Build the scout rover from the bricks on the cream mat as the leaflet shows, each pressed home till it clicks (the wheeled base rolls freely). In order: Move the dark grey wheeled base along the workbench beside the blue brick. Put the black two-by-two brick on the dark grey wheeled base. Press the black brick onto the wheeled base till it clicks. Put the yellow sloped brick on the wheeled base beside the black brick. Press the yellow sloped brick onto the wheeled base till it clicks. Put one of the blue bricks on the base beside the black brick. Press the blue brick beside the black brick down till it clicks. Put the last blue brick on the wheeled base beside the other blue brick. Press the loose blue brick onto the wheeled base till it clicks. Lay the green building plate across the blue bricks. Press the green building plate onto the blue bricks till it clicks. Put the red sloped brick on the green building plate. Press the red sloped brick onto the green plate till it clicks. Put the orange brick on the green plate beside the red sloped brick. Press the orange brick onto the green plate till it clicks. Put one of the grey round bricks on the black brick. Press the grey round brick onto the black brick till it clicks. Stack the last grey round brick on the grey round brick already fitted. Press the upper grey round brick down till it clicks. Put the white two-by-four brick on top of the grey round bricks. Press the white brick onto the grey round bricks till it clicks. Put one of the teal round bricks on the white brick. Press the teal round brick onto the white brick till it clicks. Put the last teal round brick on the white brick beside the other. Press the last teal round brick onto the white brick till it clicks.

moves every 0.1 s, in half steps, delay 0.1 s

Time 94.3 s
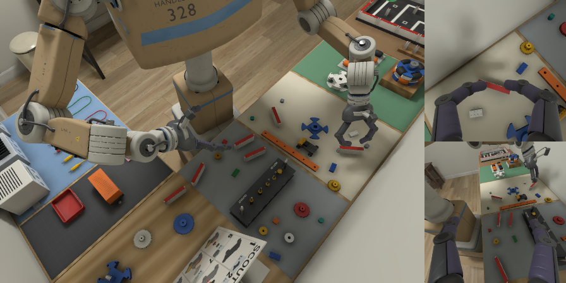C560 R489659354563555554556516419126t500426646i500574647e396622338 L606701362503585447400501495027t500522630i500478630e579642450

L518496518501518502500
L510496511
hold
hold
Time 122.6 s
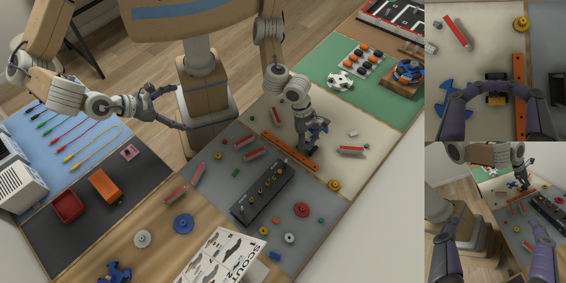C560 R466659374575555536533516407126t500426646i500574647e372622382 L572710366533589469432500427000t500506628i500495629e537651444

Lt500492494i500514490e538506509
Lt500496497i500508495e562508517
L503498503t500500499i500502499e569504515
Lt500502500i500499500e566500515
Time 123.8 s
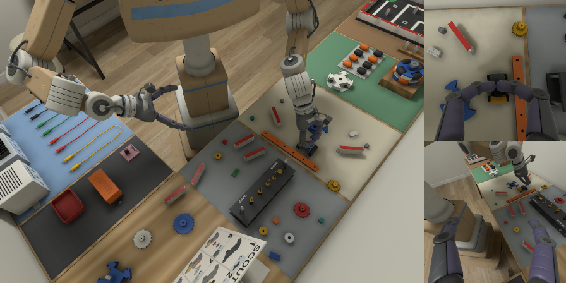C560 R466659374575555536533516407126t500426646i500574647e372622382 L575703367530589465424500435024t500522630i500481630e566650454

L560442518497548500500
L566448521496548498500i500492500e430518519
L570454522496546496500t500501500e413510474
L570458522497542497500e412496426
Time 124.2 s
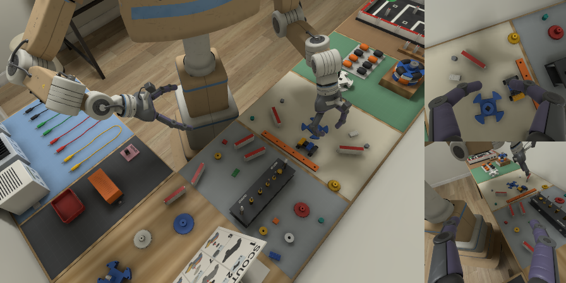C560 R466659374575555536533516407126t500426646i500574647e372622382 L589692371516587454406500466045t500532631i500470631e550654457

L564462522499540499500t500499499e438474386
L552470520499534499500t500499499i500501500e473462389
L539476516499522499500
L527480508500512500500
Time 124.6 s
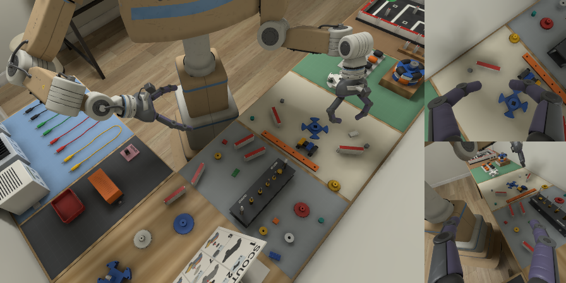C560 R466659374575555536533516407126t500426646i500574647e372622382 L599686374506586450401500488044t500531630i500470631e541647436

hold
hold
hold
hold
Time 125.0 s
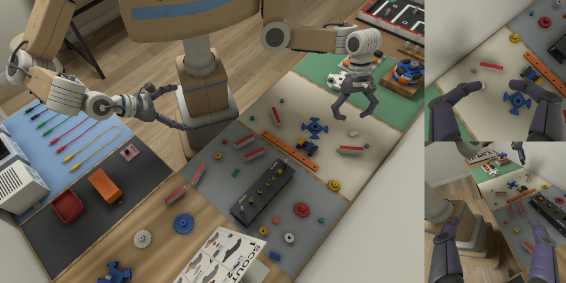C560 R466659374575555536533516407126t500426646i500574647e372622382 L600686374506587451401500489044t500531630i500470631e542646433

hold
hold
L501496504
hold
hold
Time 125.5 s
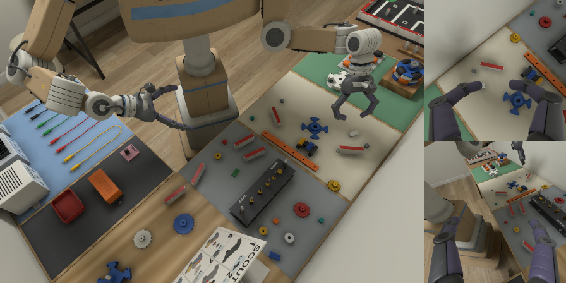C560 R466659374575555536533516407126t500426646i500574647e372622382 L600686374506587451401500489044t500531630i500470631e542646433

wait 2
Le513498496
hold
Le516498496
hold
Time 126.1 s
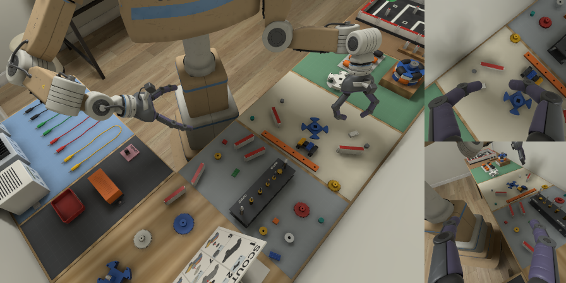C560 R466659374575555536533516407126t500426646i500574647e372622382 L600686374506587451401500489044t500531630i500470631e544646432

L500496503
hold
hold
hold
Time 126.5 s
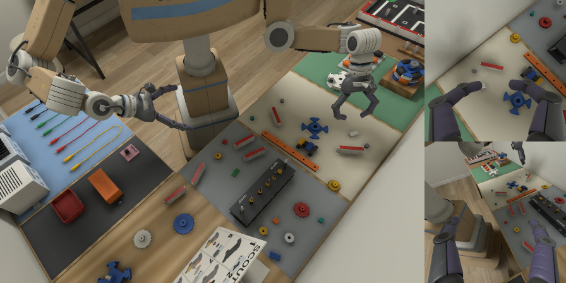C560 R466659374575555536533516407126t500426646i500574647e372622382 L600685374506587451401500489044t500531630i500470631e544645431

B502499495
B506497484
B510495470
B514493457
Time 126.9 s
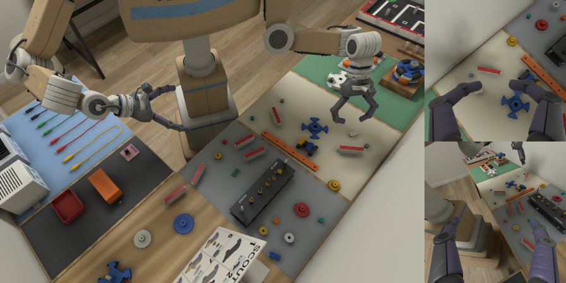C560 R460658371578555531527516405126t500426646i500574647e368622385 L594686363502587450400500495044t500531630i500470631e543645425

B518491445
B521489437
B524488431
B524487429
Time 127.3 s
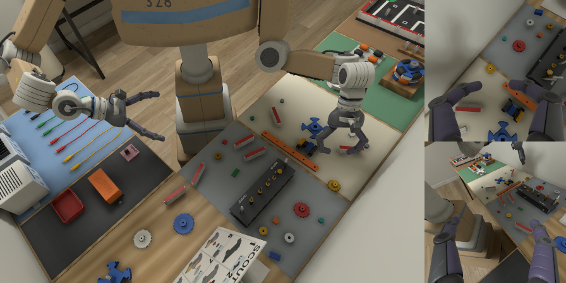C560 R444659366582555517510516402126t500426646i500574647e354622396 L574686335494587451401500512044t500531630i500470631e533645403

B523487429
B523488431
B520490440
B517491448
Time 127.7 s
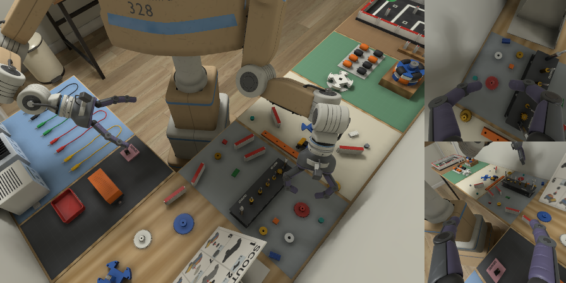C560 R423659363584555500490516402126t500426646i500574647e342622412 L544685306484587453405500532044t500531630i500470631e518645382

B513493462
B509496476
B504498488
hold
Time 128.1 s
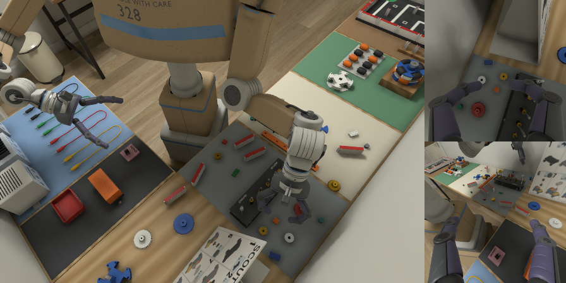C560 R415659363583555493482516403126t500426646i500574647e338622419 L531686297480587455408500540044t500531630i500470631e511645374

hold
hold
hold
L500506492
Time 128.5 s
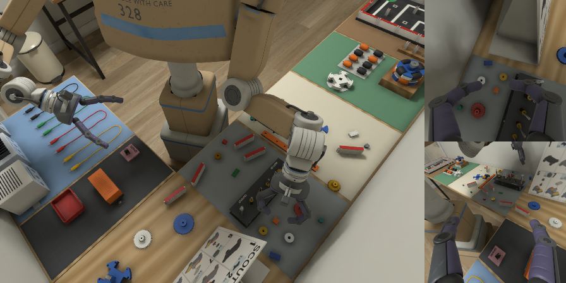C560 R415659364583555493482516403126t500426646i500574647e338622418 L531685297480587454408500540044t500531630i500470631e511645374

L500516479
L500532465
L498546451
L499560443
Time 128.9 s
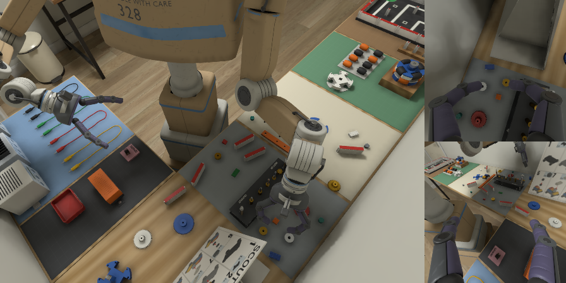C560 R415658364583555493482515403126t500426646i500574647e338622418 L530694287480587455408500540044t500531630i500470631e526649376

L499570441
L501566454
L502556471
L500542485
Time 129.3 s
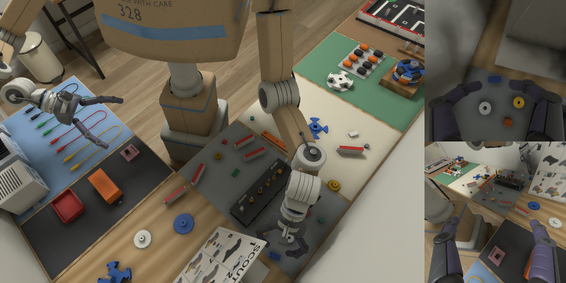C560 R415659363583555493482516403126t500426646i500574647e338622418 L530709278480587455408500540044t500531630i500470631e536645370

L502530494
L500514500
hold
hold
